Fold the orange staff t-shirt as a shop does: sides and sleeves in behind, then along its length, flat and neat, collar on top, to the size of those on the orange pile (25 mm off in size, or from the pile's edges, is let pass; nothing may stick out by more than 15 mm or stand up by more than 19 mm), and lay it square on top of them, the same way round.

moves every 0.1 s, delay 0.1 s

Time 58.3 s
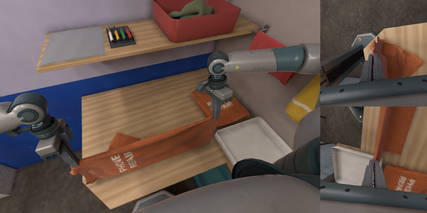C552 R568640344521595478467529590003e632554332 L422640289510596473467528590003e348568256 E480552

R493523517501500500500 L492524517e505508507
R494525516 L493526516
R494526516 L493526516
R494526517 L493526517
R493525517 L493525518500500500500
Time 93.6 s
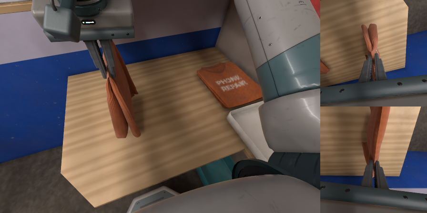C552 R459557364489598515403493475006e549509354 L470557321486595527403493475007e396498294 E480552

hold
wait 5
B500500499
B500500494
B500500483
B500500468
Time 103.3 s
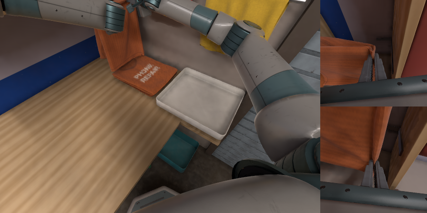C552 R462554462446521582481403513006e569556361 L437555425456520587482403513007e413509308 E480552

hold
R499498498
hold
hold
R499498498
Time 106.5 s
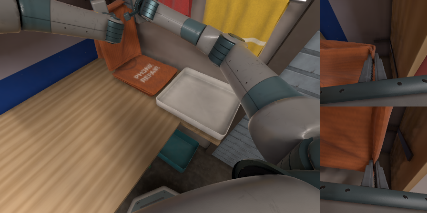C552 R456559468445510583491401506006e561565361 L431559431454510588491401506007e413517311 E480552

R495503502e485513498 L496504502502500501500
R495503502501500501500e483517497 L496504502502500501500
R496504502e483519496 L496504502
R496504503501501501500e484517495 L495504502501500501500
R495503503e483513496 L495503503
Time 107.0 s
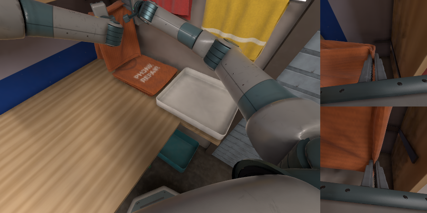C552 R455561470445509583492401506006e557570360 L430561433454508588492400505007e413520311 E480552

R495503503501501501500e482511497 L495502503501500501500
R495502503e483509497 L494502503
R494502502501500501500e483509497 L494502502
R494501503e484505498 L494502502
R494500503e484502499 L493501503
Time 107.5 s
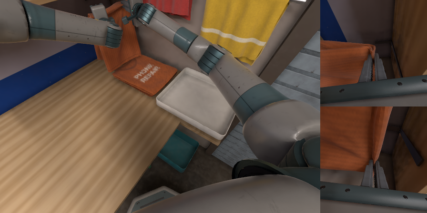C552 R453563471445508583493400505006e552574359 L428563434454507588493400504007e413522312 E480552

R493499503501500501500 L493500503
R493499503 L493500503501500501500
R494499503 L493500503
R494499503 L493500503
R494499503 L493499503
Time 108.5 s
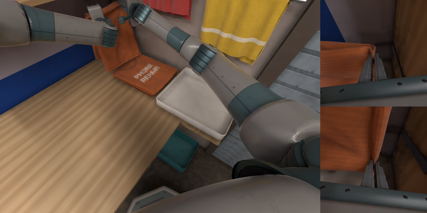C552 R448564475445507583493400504006e544573359 L423564438453507588493400504007e412525312 E480552

R494499502 L493498502
R494498502 L493499502
R494498502 L494499503e498510501
Le499510502
hold
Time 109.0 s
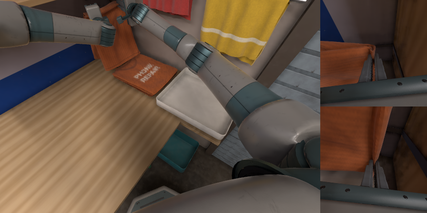C552 R446564477445507583494400504006e541571358 L420564440453507588493400504007e411526312 E480552

hold
hold
hold
hold
L499498498
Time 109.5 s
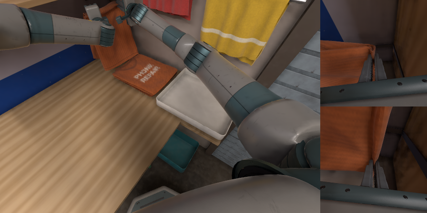C552 R445564477445507583494400504006e540571358 L420564440453507588493400504007e410527312 E480552

R501499498
hold
L500498498
hold
hold
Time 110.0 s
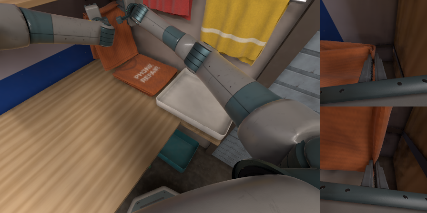C552 R445564477445507583493400504006e540571358 L420564440453507588493400504007e410527312 E480552

hold
hold
hold
hold
hold
hold
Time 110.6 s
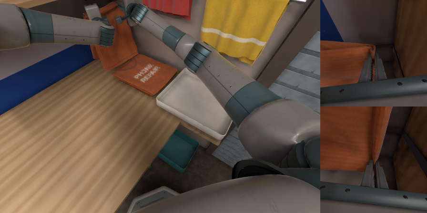C552 R445564477445507583493400504006e540571358 L420564440453507588493400504007e410527312 E480552

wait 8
R502499496 L503498497500500501500
R505499494 L506499495
R510500491 L510499492
R514500489500500500500 L514500489499500500500
R518501486500500499500 L518501486499500499500
R522502484499500498500 L521502483499500498500
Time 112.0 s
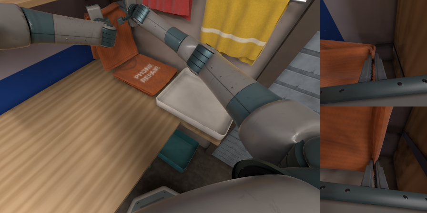C552 R447565476445507583493400504006e543573358 L422565439453507588494400504007e411527312 E480552

R524504481498500497500 L524504481498501497500
R526505480498500497500 L526506480498500497500
R527507479497500496500 L527507480497500496500
R527510479496499495500 L528509479497500495500e508499502
R527511479496499493500 L527511479496500493500e508498502
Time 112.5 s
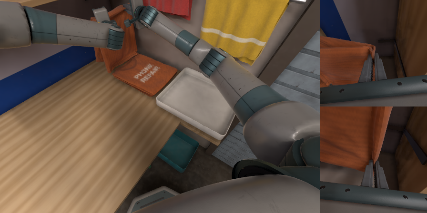C552 R457567469446511583490401507006e556577358 L431567432454511588490401507007e412525313 E480552

R527512479495499492500 L527512479495500492500
R526513479495500492500 L526513479494500492500
R526514480494500492500 L526514480494500492500
R525515481494500492500 L526515480494500492500
R525516481494500492500 L525516480495500492500
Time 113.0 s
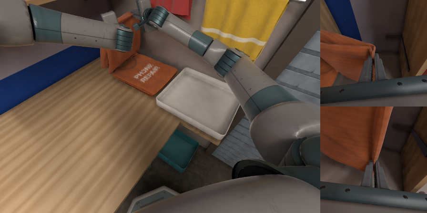C552 R468572462447522582480403514006e572576358 L443572424456522587479403514007e414524313 E480552

R525516481494500491500 L525516481495500492500
R525517481494500491500 L524517481495499492500e507505503
R524518481494500491500 L524518481494499492500
R523519481494500492500 L524519481494499492500
R524520481494500492500 L524520481494499492500
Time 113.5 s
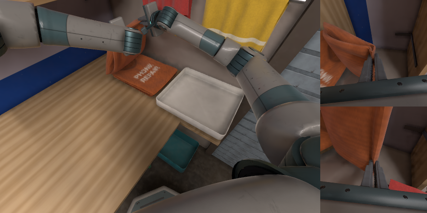C552 R477578456450533580470407520006e580574357 L451578419458532585470407520007e415525314 E480552

R524520482494500492500 L523520481494499492500
R523520482495500492500 L523520482494499492500
R523520482495499492500 L523520482494499492500
R522521482494499492500 L523520482494499492500
R523521483494499492500 L522522482494499492500e508511504
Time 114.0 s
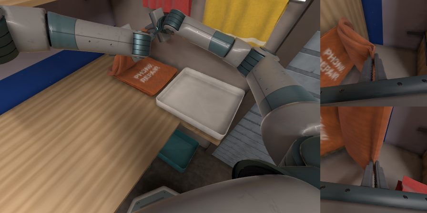C552 R486587449453544577461412526006e589574355 L460586412461543582461412527007e418528315 E480552

R522521483493499492500 L522522482494499492500
R522522483494499492500 L522522483494499492500
R521523483493499492500 L522523483493499493500
R521523483494498493500 L521523483493498493500
R521523484493498493500 L520523483493498493500
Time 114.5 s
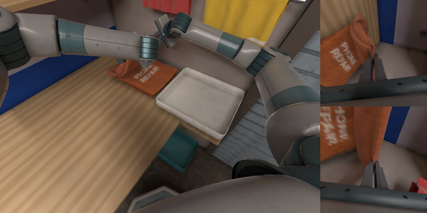C552 R494595443457554573452418532006e596572352 L469595406464553577452419533007e421532317 E480552

R520524484494498493500 L520524484494498493500
R520525484494499493500 L520525484494499493500
R519526485494499493500 L519525484494499493500e507515503
R519526485493499493500 L519526485494499493500
R519526485493499493500 L518527485494499493500
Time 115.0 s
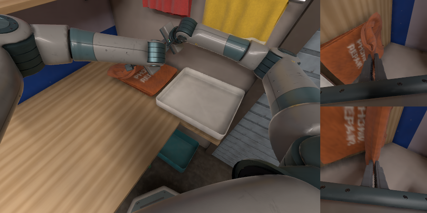C552 R502605438461563567444426538006e601572350 L477605400468562572444426538007e424538318 E480552

R518527486494499493500 L518527486494499493500
R517528486494499493500 L517527486494499493500
R516527488494499493500 L516527487494499493500
R514526488494499493500 L514527488495499493500
R513525490495499494500e500501500 L513526489495499494500
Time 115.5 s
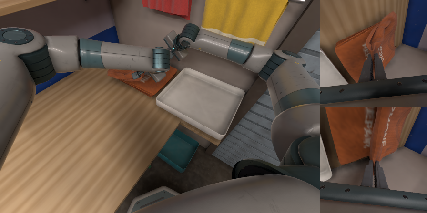C552 R510617433466572560437435543006e605573348 L484617395473571565437436543007e427546319 E480552

R511524490496499494500e500501500 L511524490496500495500
R510521492496499495500 L510521491496500495500
R508518492496500496500 L508518492497500496500e505512501
R507516493497500496500 L507516493497500496500
R505514494497500497500 L506514494497500497500
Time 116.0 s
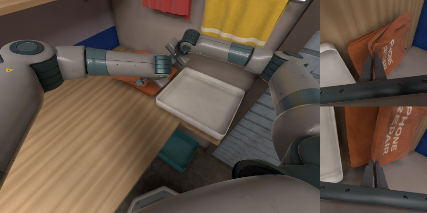C552 R513625430471577556433441545006e606573347 L488625393477575562433442546007e427551320 E480552

R504511496498500497500 L505512495498500497500
R503509497 L503509496
R502505497499500498500 L502505497499500498500
hold
R500500498
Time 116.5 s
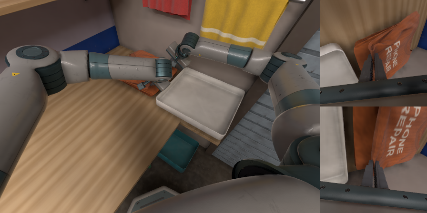C552 R515630429473580554431445547005e606574347 L490630391479577560431445547007e428554320 E480552

hold
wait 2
Le503498501
Le507483502
Le512470502
Le519456502
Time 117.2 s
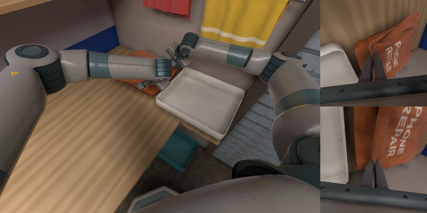C552 R515629429474580554431445547005e606574348 L490629391480578559431446548007e428552320 E480552

Le524452501
Le528451499
Le532452497
Le535454495
Le539457493
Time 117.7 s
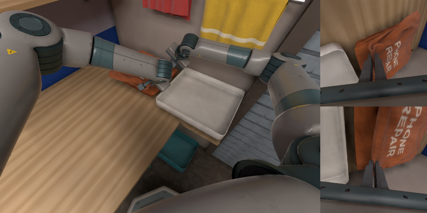C552 R515631429474580554431445547005e606574347 L490630391480577560431445547007e437535320 E480552

L499498498e542459491
Le542464490
hold
hold
hold
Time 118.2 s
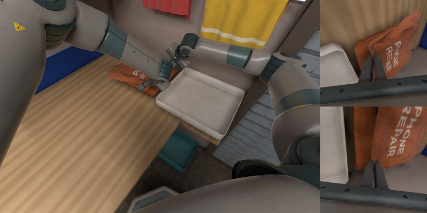C552 R515630429474580554431445547005e605574348 L490630391480578560431445547007e451520317 E480552

hold
hold
hold
hold
hold
Le491511504
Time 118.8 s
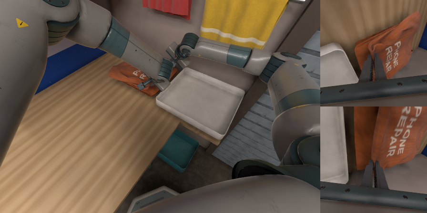C552 R515630429474580554431445547005e605574348 L490630391480578559431446548007e452518316 E480552

Le476522507
Le465535510
Le460545511
Le461548509
Le464551507
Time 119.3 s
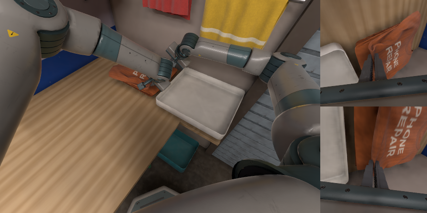C552 R515630429474580554431445547005e606574347 L490630391480578559431446548007e444526318 E480552

Le468555505
Le471558503
Le474560500
Le479560498
Le484560496
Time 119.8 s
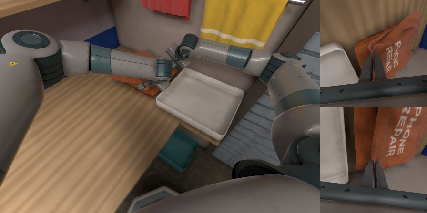C552 R515631429474580554431445547005e606574347 L490631391480578559431446548007e431546320 E480552

Le489560494
Le492558492
hold
hold
hold
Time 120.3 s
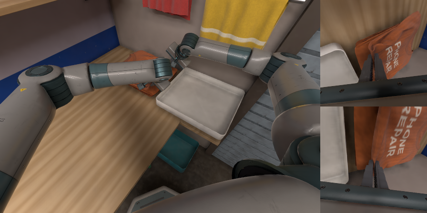C552 R515630429474580554431445547005e606574347 L490630391480578559431446548007e426566318 E480552

hold
hold
hold
R500500497 L501501498500499500500
R502502496500499500500 L502504498
R504505495499499500500 L504507497
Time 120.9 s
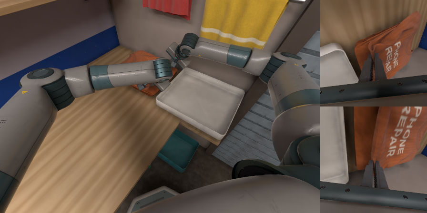C552 R515630428474580554431445547005e606574347 L490630391479578559431446547007e426568318 E480552

R506508495499499501500 L505508496500499501500
R507509494498499501500 L506509495499499501500
R507510494 L506510494
R506508495498499501500 L506508495498499501500
R504506496 L505506495
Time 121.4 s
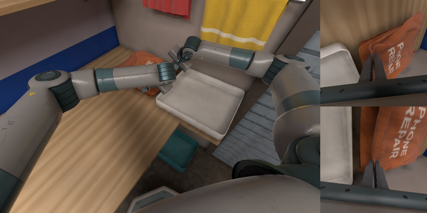C552 R518634427472581552431445547005e608575346 L492634390477578558431445547007e429570318 E480552

R503503497 L503503497499499500500
hold
hold
L500500498
hold
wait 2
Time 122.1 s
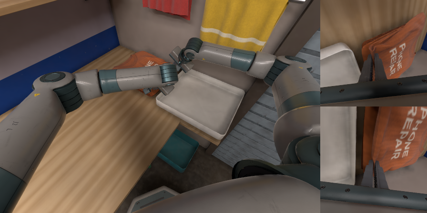C552 R519635426471581551431445547006e609576345 L493635389476578557431445547007e431572318 E480552

R500499499500500500519 L500499498500500500517
R500499498 L501499498499501499500
hold
R500498498 L501498498
R501497497500500499500 L502497497
R503496496 L504496495500500499500
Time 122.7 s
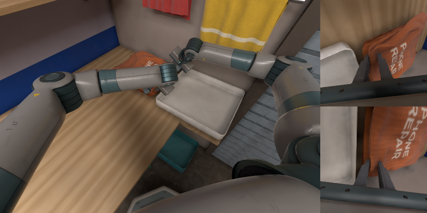C552 R519635426471581551431445547025e610576345 L494635389477579557431446548024e431572318 E480552

R505495495499500498500 L506494494499500499500
R507494493 L507492492499500498500
R508492492499501497500 L508490491498501497500
R509490491499501497500 L508488490498501496500
R509486490499502496500 L508483489498501496500
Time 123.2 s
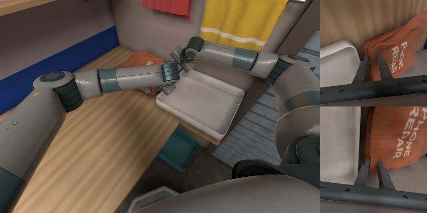C552 R521634425472582550430447548025e611575344 L496634387479580556430448549024e431571318 E480552

R508483489499502495500 L507480488498501495500
R506479488499502494500 L505478487498501495500
R505476488500502493500 L500478486498500494500
R501475489500502494500 L493478486498500495500
R498474490500501495500 L486479485498500495500
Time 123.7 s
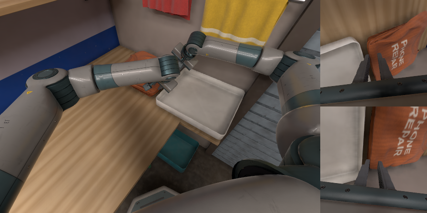C552 R524628421479584550428452550025e612571345 L498627383485583554428453551024e429569318 E480552

R495474490500501496500 L477480483497500495500
R493473491500501497500 L469480481497500495500
R492473491500501497500 L462481480497500495500
R491473490500500497500 L458483481497501495500
R490474491499500497500 L458488484497501495500
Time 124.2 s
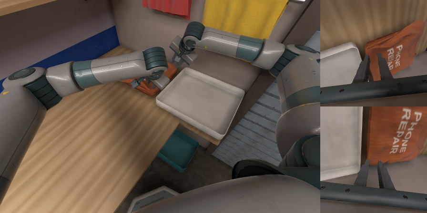C552 R523619418484585550426456551025e610567347 L490619377490585551425460552024e416567316 E480552

R490476491 L459491488497500495500
R490479492500501498500 L461495492497500495500
R490482493500501498500 L461497496497500496500e463500483
R491485494 L462499499497500496500e464501482
R493488496 L461500501497500496500e466500482
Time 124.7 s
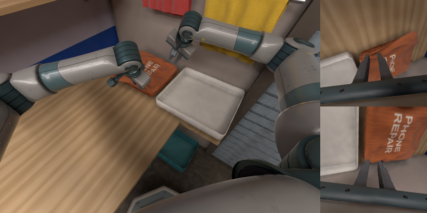C552 R519610415487586550425458552025e606563350 L475616373497588548423467554024e399567309 E480552

L459501503497500496500e467501481
L458501505497500496500
R499497498 L457502507497500496500
R499498498 L456503509497500496500
L456504512498500496500
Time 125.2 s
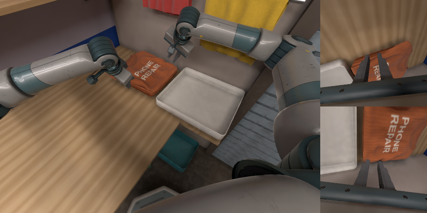C552 R518608414488586550425459552025e605562351 L460617375501590545421474555024e387567302 E480552

L456505514498500496500
L459505515498500496500
L462506515498499497500
L467505514498500497500
L472505513
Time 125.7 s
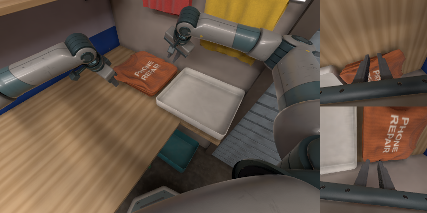C552 R518608414488586550425459552025e605562351 L444619380506591541420480556024e378568295 E480552

L478505511499500498500
L483504509
L489502506
hold
hold
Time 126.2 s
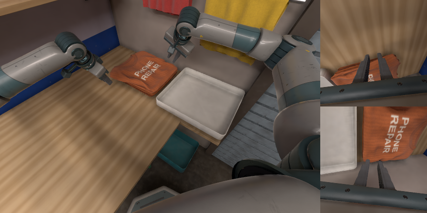C552 R518608414488586550425459552025e605562351 L436621385508591540419483557024e376569293 E480552

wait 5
R499498499
hold
hold
R499499499 L499499499501502500526
L498499499502503501500
L497499500504506502500
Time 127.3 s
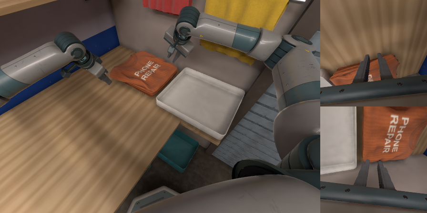C552 R518607414488586550425459552025e605562351 L435621385508591540419482557033e376569293 E480552

L496499501505508503500
L495500502507511503500
L494500503508513504500
L493500503510516505500
L492500504511517506500e487502487
